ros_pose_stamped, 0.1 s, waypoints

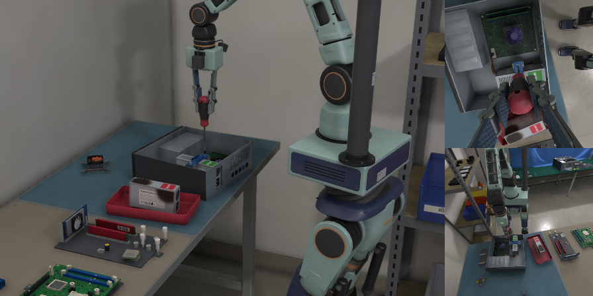R 484 30 257, 0 0 -100, -98 -20 0, 29. Base. Camera -775 1574 945, 56 -73 -38, -79 -61 0
pose: {position: {x: 0.4841, y: 0.0298, z: 0.2569}, orientation: {x: -0.775, y: 0.632, z: 0.001, w: 0.001}}
gripper: {position: 0.0288}
base: {forward: 0.0000, left: 0.0000, turn_left: 0.000}

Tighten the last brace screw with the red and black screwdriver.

pose: {position: {x: 0.4841, y: 0.0299, z: 0.2523}, orientation: {x: -0.758, y: 0.652, z: -0.001, w: 0.003}}
gripper: {position: 0.0195}
base: {forward: 0.0002, left: -0.0001, turn_left: 0.000}
